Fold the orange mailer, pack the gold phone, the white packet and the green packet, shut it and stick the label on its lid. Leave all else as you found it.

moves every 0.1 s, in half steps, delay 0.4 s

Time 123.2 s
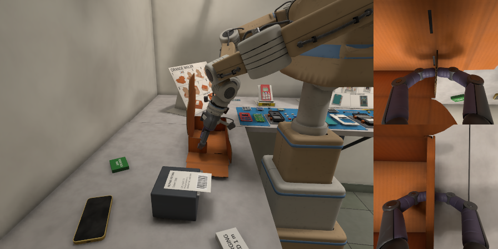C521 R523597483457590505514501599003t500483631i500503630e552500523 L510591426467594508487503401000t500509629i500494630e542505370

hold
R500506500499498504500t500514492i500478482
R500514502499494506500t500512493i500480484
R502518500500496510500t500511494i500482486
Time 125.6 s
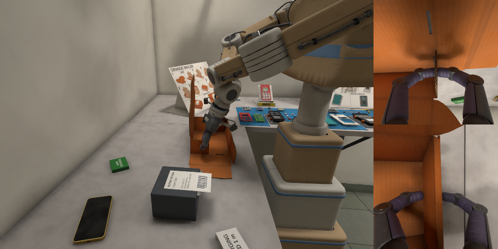C521 R522597483458588520514485598033t500469631i500520631e553505515 L511593426467594508487503401000t500508629i500494630e543506371

Rt500505499
Rt500505499
Rt500504499
Rt500504499
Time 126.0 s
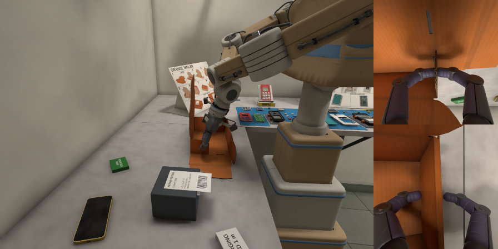C521 R523597483458589520515484598038t500467631i500521631e553505514 L511593426467594508487503401000t500508629i500494630e543506371

hold
Rt500503500
hold
R500496502496498501500
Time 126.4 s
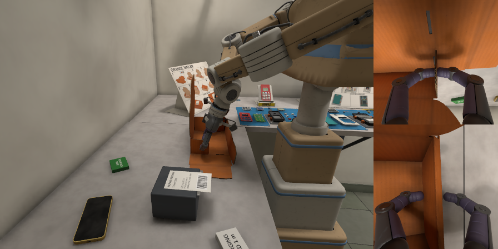C521 R523597483458589521515484598033t500471630i500521631e553505514 L511593426467594508487503401000t500508629i500494630e543506371

R500496502486494501500 Lt500493496i500513491
R500498502479494502500
R500498502477494502500
R500496502482494501500t500501500
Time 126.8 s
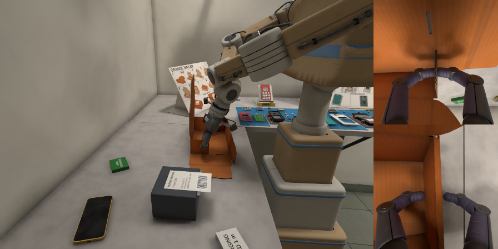C521 R523597483458589520515485598031t500473630i500521631e553505514 L511593426467594508487503401000t500508629i500494630e543506371

R502496500490496500500
hold
hold
Rt500502500i500495500
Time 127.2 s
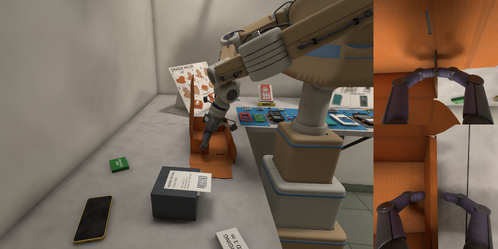C521 R522597483457590506511498599031t500473630i500521631e553503524 L511593426467594508487503401000t500509629i500494630e543506371

hold
Rt500502499i500495500
Rt500501499i500495500
Ri500495500
Ri500495500
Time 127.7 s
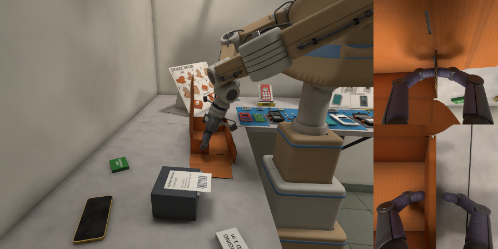C521 R522597483457590504510501600031t500473631i500521631e553502527 L511593426467594508487503401000t500509629i500494630e543506371

Ri500495500
Ri500495500
Ri500495500
Ri500495500
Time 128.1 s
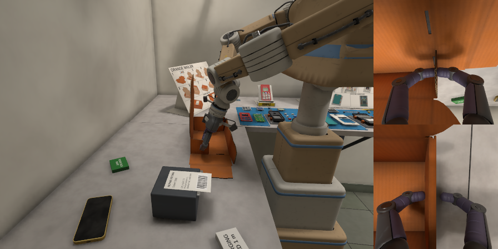C521 R522597483457590504510501600024t500474630i500515631e553502527 L511593426467594508487503401000t500509629i500494630e543506371

Rt500504500i500497500
Rt500508498i500495497
Rt500514495i500488491
Rt500516492i500481485
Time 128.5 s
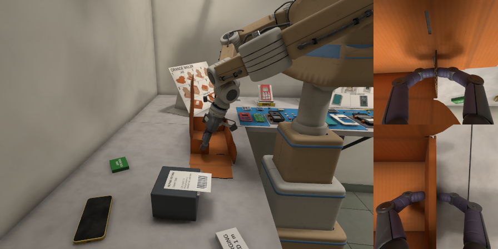C521 R522597483457590504510501600018t500474630i500509631e553502527 L511593426467594508487503401000t500509629i500494630e543506371

Ri500483487
Rt500512494i500482488
Rt500513494
Ri500481488
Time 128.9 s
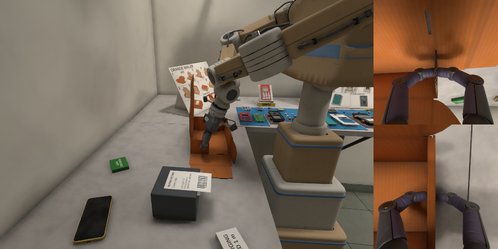C521 R522597483457590504510501600008t500480629i500505629e553502527 L511593426467594507487503401000t500509629i500494630e543506371

hold
hold
hold
hold
Lt500495497i500511493
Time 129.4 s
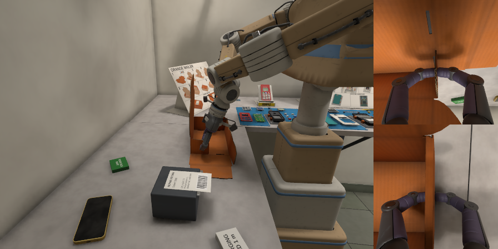C521 R522597483457590504510500600004t500483630i500504629e553502527 L511593426467594507487503401000t500509629i500494630e543506371

Lt500498499i500504498
Lt500501500i500499500
Lt500503500i500497500
Lt500505500i500495500
Lt500511500i500487500
Lt500509501i500489501
Lt500505501i500493501
hold
Lt500499500
Lt500504500i500495500
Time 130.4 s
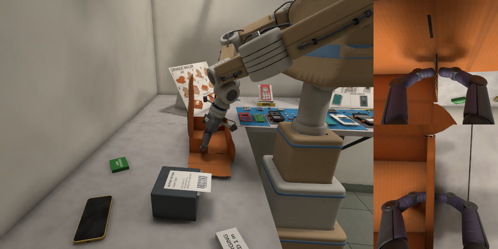C521 R522597483457590504510501600004t500483630i500503630e553502527 L511593426467594507487503401009t500515629i500489630e543506371

L502496500t500514503i500483504
L504494503t500518510i500473516
L506480503t500530515i500468515
L507464503t500524512
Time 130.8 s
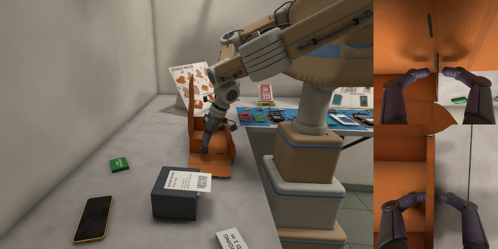C521 R522597483457590504510501600004t500483630i500503630e553502527 L511593426467594507487503401021t500520630i500482631e543506371

L514442501i500487503
L520430502500502500500t500496501i500504500e486466497
L523450506502506498500t500502500i500497500e491474496
L524474513505512497500t500504500e496488491
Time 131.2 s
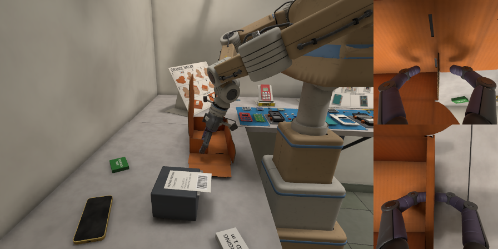C521 R522597483457590504510501600004t500483630i500503630e553502527 L512591426467594508487503401066t500539640i500457644e542505371

L525488517507514495500t500507500i500495500
L525488519509514496500
L525488517509514496500
L523488517507514495500
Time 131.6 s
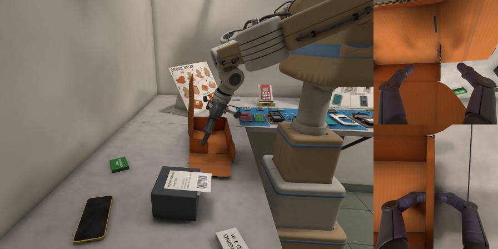C521 R522597483457590504510501600004t500483630i500503630e553502527 L515580427467594509485505401085t500550646i500448647e540500370

L523488517507516497500
L525488517509516498500
L525490517509514496500
L523490517507514495500
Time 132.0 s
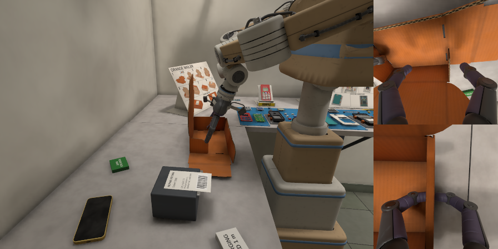C521 R522597483457590504510501600004t500483630i500503630e553502527 L520578431471594518475511404096t500557646i500444647e540500367

L523488519507514495500
L525488519509514496500
L525490517509516496500
L523490517509516498500
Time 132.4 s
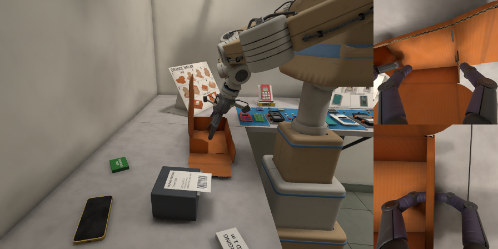C521 R522597483457590504510501600004t500483630i500503630e553502527 L525576435476593526465517408096t500557646i500444647e541500365

L523488517507514497500
L525488519507514495500
L523488519509514496500
L523488517509514496500
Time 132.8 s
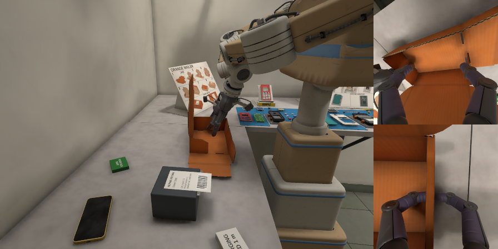C521 R522597483457590504510501600004t500483630i500503630e553502527 L530574439482592534456523413096t500557646i500444647e541501363

L522490514507514497500
L520492514507512497500
L516492511505508497500
L513494508504506499500
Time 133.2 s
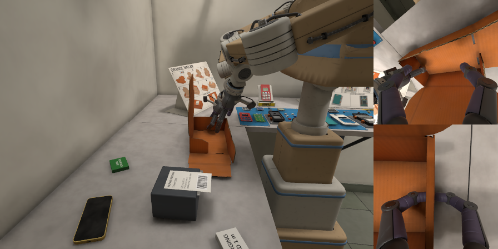C521 R522597483457590504510501600004t500483630i500503630e553502527 L534572444489591541448529420096t500557646i500444647e541501362

L507496505502504498500
hold
hold
L500528498
